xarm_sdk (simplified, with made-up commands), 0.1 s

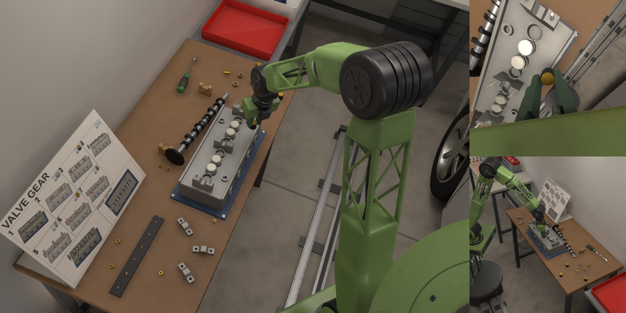R 722 -27 158, 14 0 -99, -3 -100 0, 24. Base. Camera -2 523 1205, 48 -33 -81, -44 -89 11
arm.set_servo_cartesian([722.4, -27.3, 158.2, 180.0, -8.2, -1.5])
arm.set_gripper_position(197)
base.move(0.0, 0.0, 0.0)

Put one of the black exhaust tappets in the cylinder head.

arm.set_servo_cartesian([714.6, 8.6, 173.7, 179.9, -8.2, -14.5])
arm.set_gripper_position(110)
